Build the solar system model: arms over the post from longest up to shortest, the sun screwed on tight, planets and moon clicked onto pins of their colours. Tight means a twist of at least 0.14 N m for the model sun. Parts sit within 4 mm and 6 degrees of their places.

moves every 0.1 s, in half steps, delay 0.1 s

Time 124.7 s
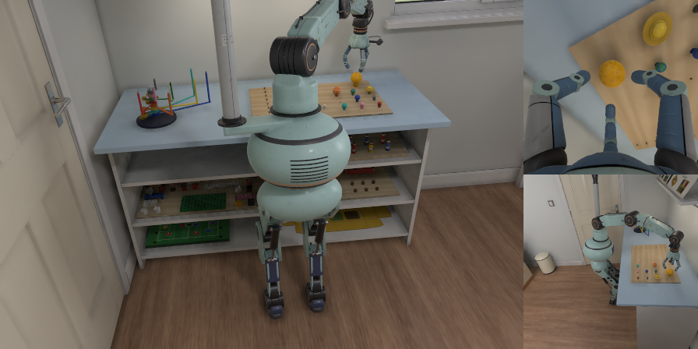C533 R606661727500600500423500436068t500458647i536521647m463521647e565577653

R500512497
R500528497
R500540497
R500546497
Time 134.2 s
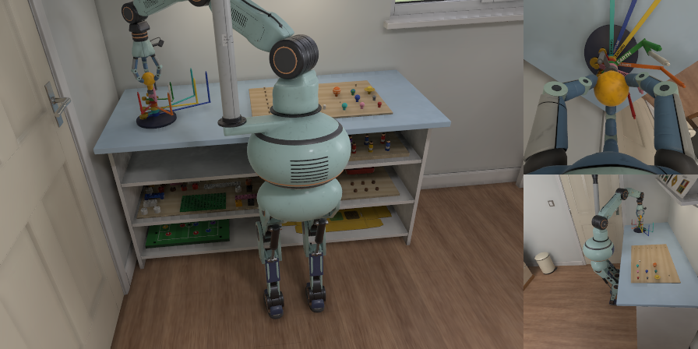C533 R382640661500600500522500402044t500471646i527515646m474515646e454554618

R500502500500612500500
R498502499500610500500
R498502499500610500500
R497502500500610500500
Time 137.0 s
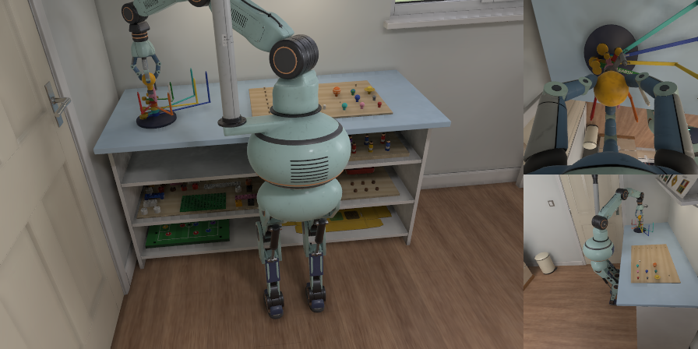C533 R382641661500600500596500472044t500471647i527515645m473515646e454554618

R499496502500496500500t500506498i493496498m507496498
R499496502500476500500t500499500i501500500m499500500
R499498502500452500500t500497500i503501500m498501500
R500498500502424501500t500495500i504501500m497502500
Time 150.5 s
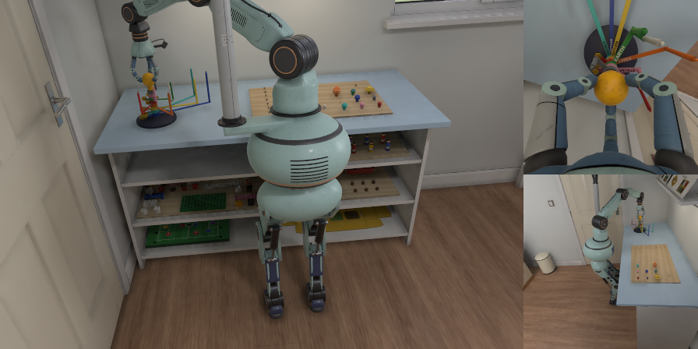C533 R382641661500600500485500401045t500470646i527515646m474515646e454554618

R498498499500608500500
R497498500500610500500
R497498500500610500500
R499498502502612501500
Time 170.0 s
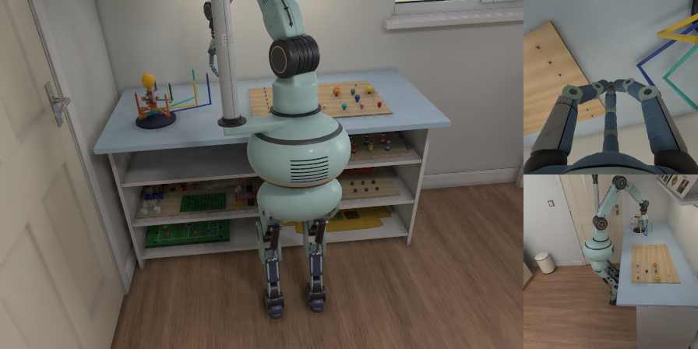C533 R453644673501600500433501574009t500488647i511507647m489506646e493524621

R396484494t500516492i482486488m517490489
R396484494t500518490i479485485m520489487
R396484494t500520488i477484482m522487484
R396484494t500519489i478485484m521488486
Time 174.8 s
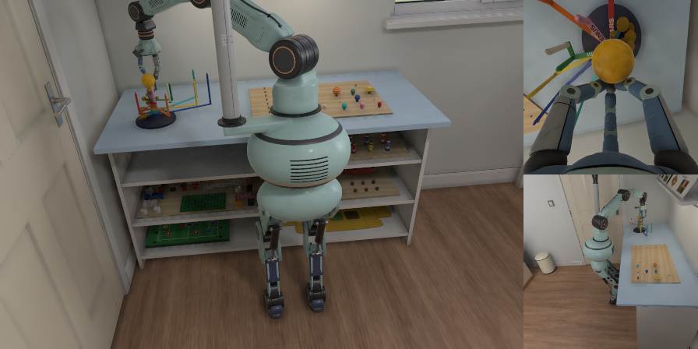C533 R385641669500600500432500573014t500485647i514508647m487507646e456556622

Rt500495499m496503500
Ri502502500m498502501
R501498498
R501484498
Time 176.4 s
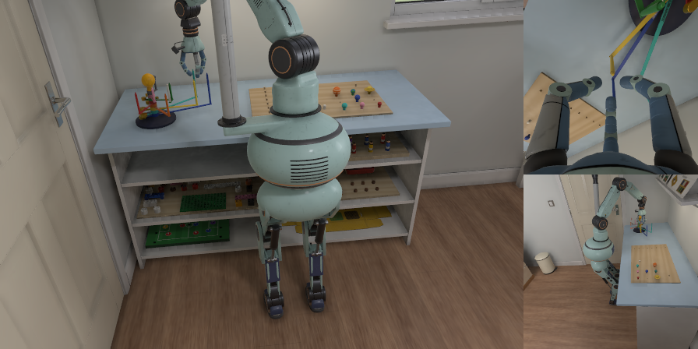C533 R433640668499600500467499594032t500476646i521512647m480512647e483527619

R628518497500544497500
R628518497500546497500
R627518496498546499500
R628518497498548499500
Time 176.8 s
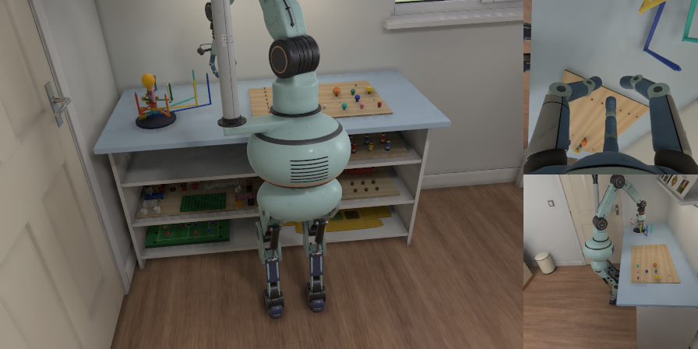C533 R461644667499600500500500600032t500476646i521512647m480512647e496520617

R628518497501548498500
R630518495501550498500
R625518494500550497500
R628518497500550497500
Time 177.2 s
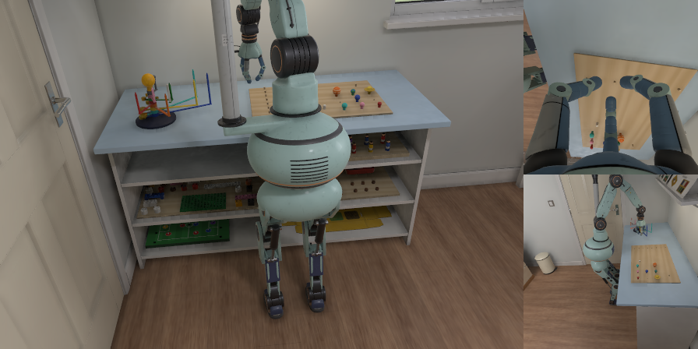C533 R489648666499600500536500593032t500476646i521512647m480512647e508517616

R628518497500550497500
R630518498498550499500
R630520498498550499500
R627520498501548498500
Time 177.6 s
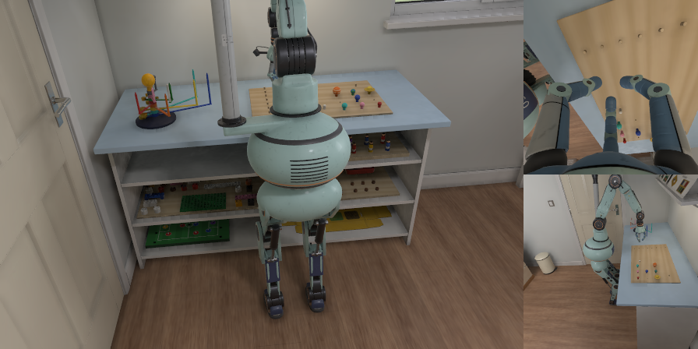C533 R517652665499600500569501573032t500476646i521512647m480512647e518516618

R626518497500546497500
R628518497500544497500
R628518497500542497500
R627518498500540497500
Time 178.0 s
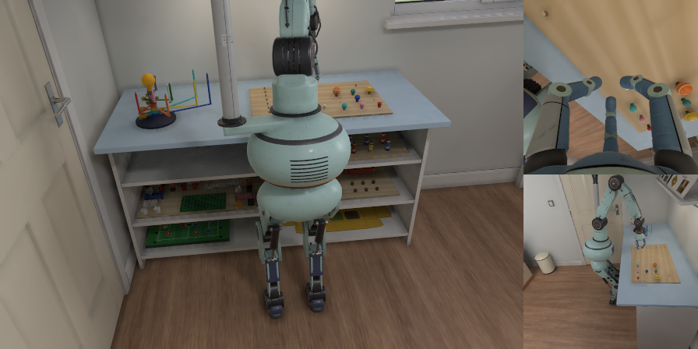C533 R549657664499600500591501541032t500476646i521512647m480512647e533519622

R629518500500540497500
R630518501501536498500
R629518500501532498500
R624518499500530497500
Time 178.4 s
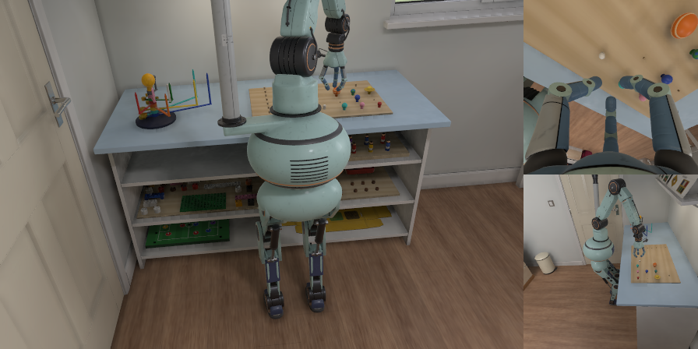C533 R577661664499600500599501514032t500476646i521512647m480512647e548525625

R619518500500526497500
R599516500500520497500
R572516500501514498500
R539518501
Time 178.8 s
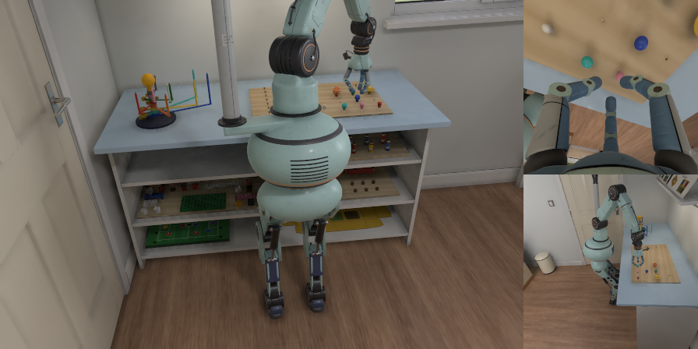C533 R596664663500600500600500499032t500476646i521512647m480512647e558530627

R519520501
R507514500498500499500
R502504501
hold
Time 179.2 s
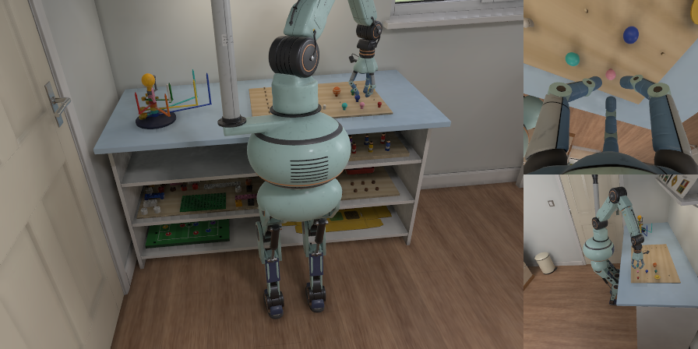C533 R601667663500600500600500497032t500476646i521512647m480512647e563534628

hold
R500514500
R500532500
R500544500
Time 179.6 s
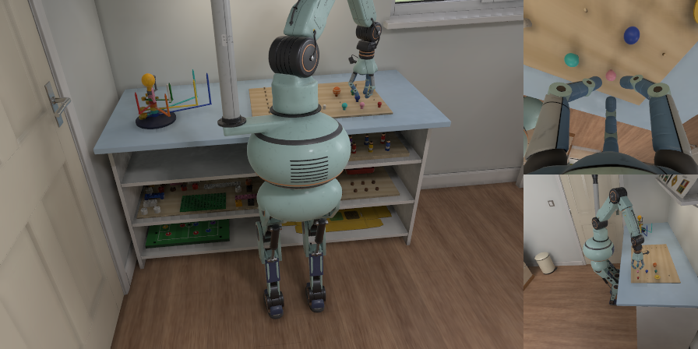C533 R600669663500600500600500497032t500476646i521512647m480512647e563535629

R500548500
R500542500
R500528500
R500514500
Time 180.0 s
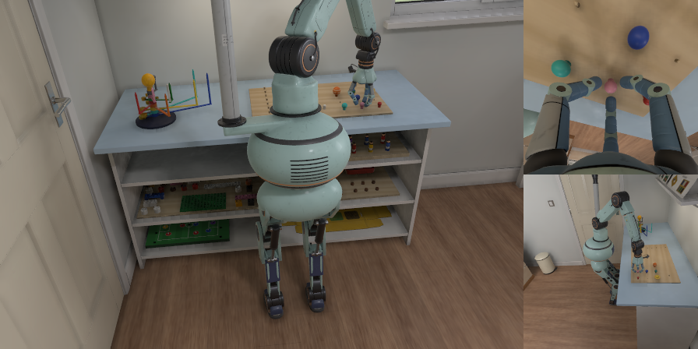C533 R600678663500600500600500497032t500476646i521512647m480512647e566541632

hold
hold
Rt500504500i495497500m504497500
hold
Rt500504501m504497500
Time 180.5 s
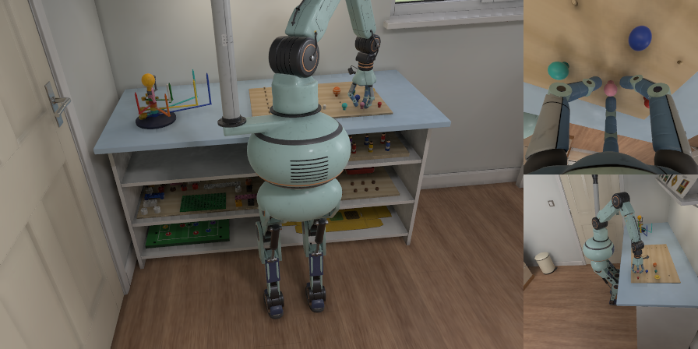C533 R600679663500600500600500497030t500477646i520512647m480512647e567542633

Rt500504501i495497500m505497500
Rt500505500i495497500m505497500
Rt500506500i495497500m505497500
Rt500502499i498499499m502499499
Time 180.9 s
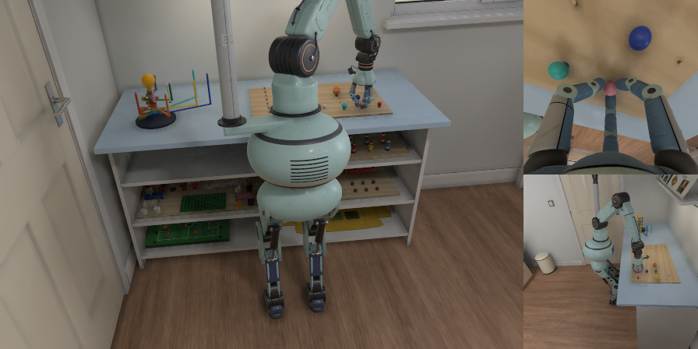C533 R600679663500600500600500497018t500483647i514508647m485508647e567542633

Rt500509495i489493493m511494493
Rt500517491i479488486m521488486
Rt500522488i474485481m526485481
Rt500521488
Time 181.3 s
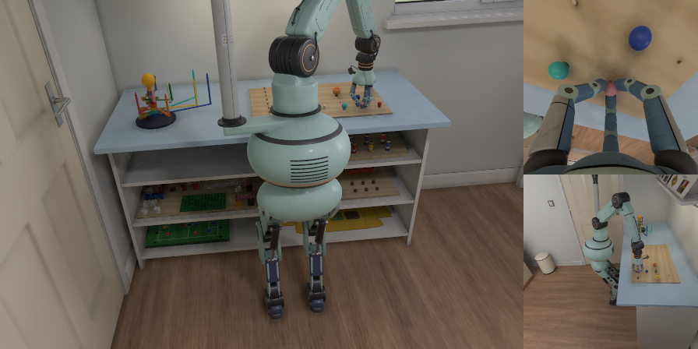C533 R600679663500600500600500497014t500485646i513507646m487508646e567542633

hold
hold
R500486500t500519489
R498470499
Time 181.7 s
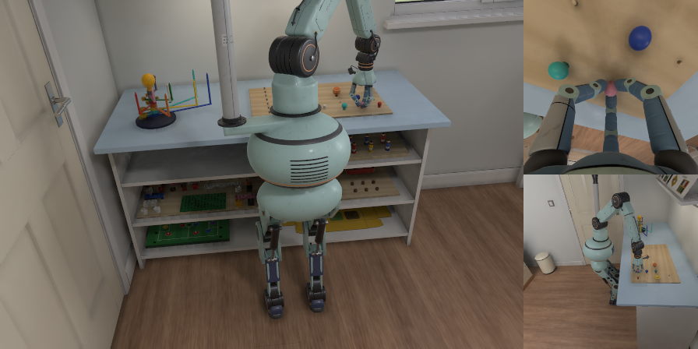C533 R600679663500600500600500497013t500486646i513507646m488508646e567542633

R491454499
R481446499
R454456496
R425468495
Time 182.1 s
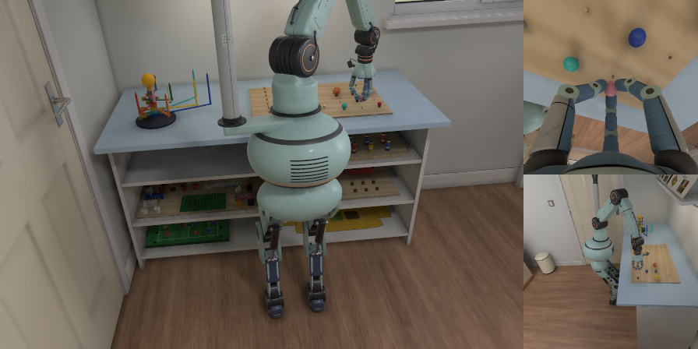C533 R597669663500600500600500497013t500486646i513507646m488508646e560533629

R406476494
R395480491
R393482491
R394484493
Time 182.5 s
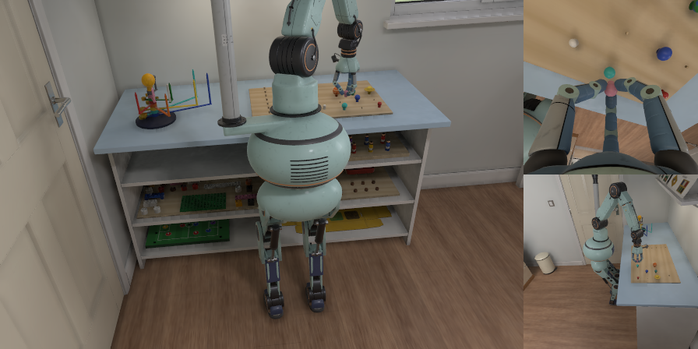C533 R577664661501600500600499497013t500486646i513507646m488508646e547525626

R394484493
R397484492i474486481m524484482
R394482493
R393482491
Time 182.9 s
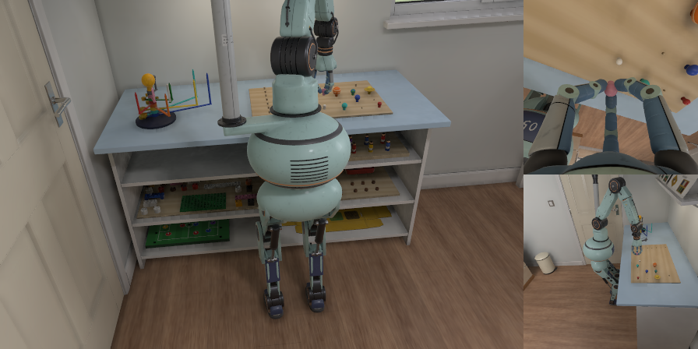C533 R556661660501600500600499497013t500486646i513507646m488508646e538521624

R393482491
R394482493
R394482493
R397484492
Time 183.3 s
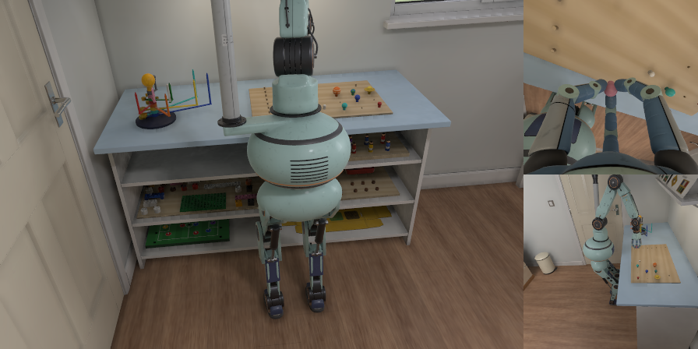C533 R530657657501600500600499497013t500485646i512507646m487507646e523516617

R397484492
R393482494
R394482493
R394482493
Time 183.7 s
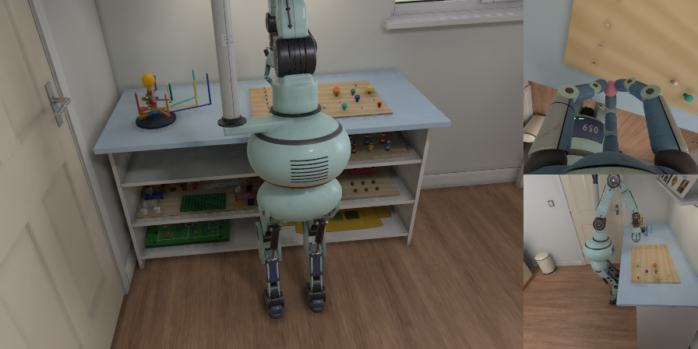C533 R510653656501600500600499497013t500485646i512507646m487507646e516514614

R396482494
R393484494
R391484493
R393482494
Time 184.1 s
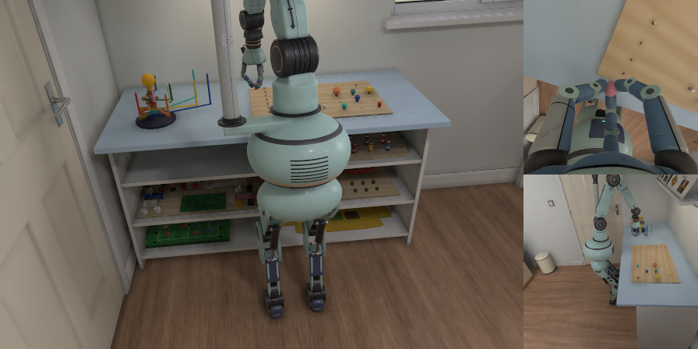C533 R487649654501600500600499497013t500485646i512507646m487507646e508514611

R396482494
R394484493499498502500
R394484493
R396482494
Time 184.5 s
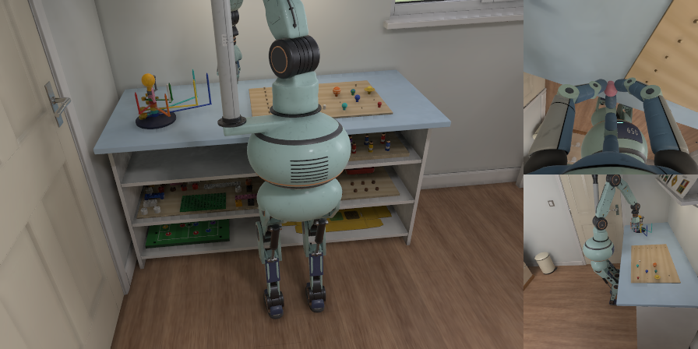C533 R461645652501600500600499498013t500486646i512507646m487507646e497516610

R393482494
R394482493
R394482493
R394482493
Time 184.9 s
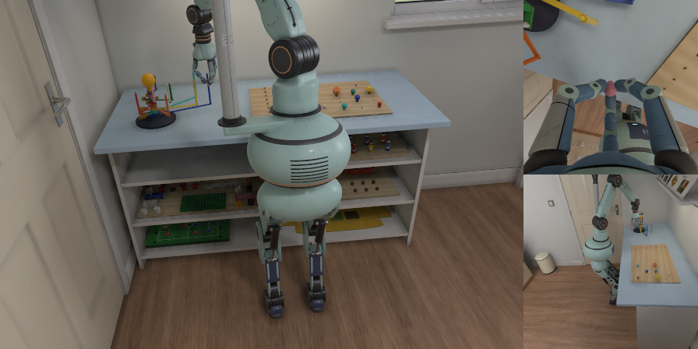C533 R441642650501600500600499498013t500485646i511508646m487507646e489519610

R395484491
R393482491i477482482m525488483
R394480493
R397480492t500520489i479480483m527493484
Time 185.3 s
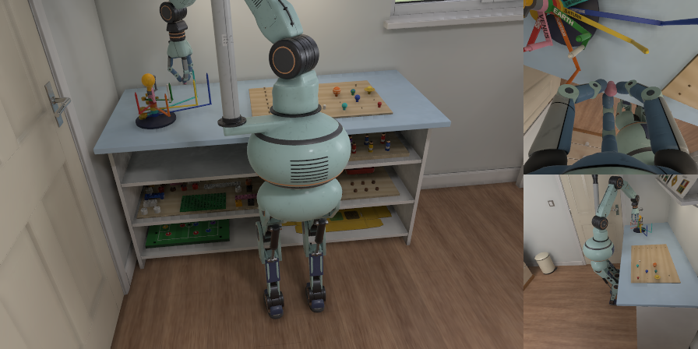C533 R417638648501600500600499498013t500485646i510511645m486502645e478525611

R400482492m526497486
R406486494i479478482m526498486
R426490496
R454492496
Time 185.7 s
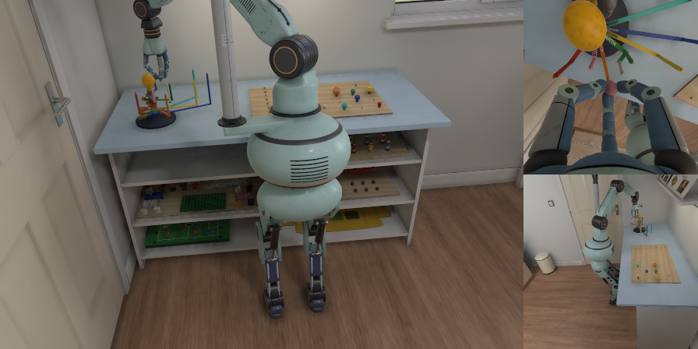C533 R395634647501600500600499498012t500485646i512511646m488503644e465535611

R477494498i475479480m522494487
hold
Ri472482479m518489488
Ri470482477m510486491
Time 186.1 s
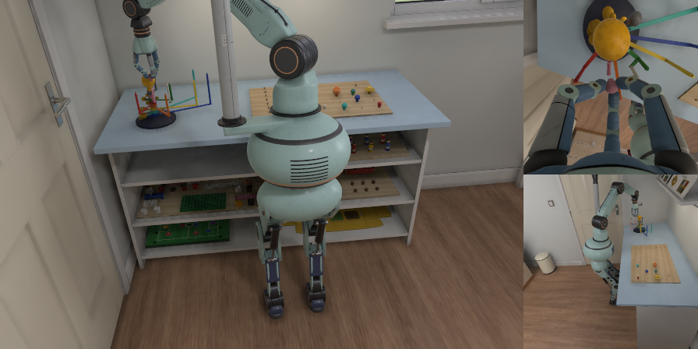C533 R389633646500600500600500498013t500485646i516507647m497510643e461538610

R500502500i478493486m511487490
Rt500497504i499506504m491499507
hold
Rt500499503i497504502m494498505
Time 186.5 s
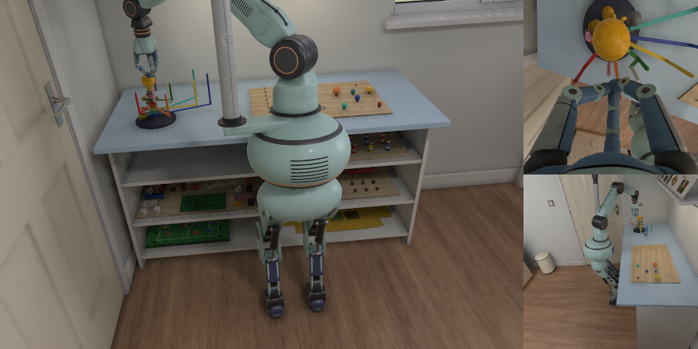C533 R389633646500600500600500498000t500491645i510501645m497505643e462538610

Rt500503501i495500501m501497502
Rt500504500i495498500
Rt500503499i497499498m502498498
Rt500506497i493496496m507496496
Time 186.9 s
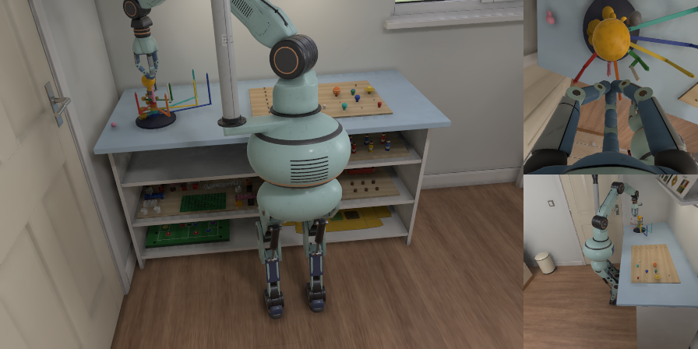C533 R389633646500600500600500498000t500492647i507504648m493504648e462538610

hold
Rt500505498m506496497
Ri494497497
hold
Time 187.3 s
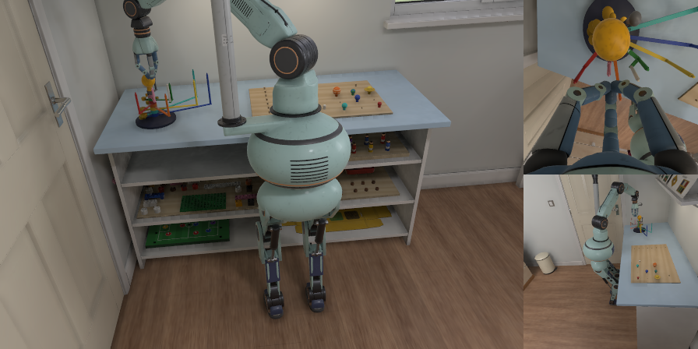C533 R389633646500600500600500498000t500493647i507503647m494504647e462538610

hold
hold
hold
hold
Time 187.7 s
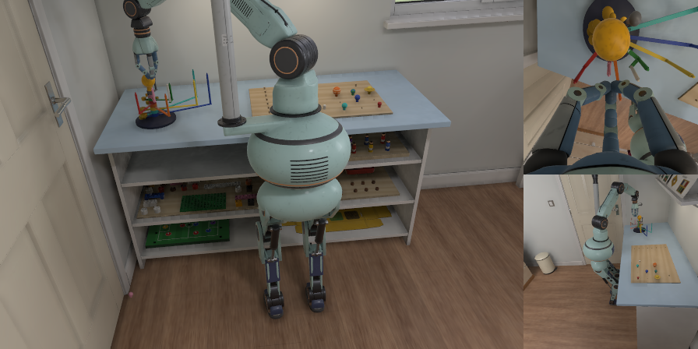C533 R389633646500600500600500498000t500493647i507504647m494504647e462538610

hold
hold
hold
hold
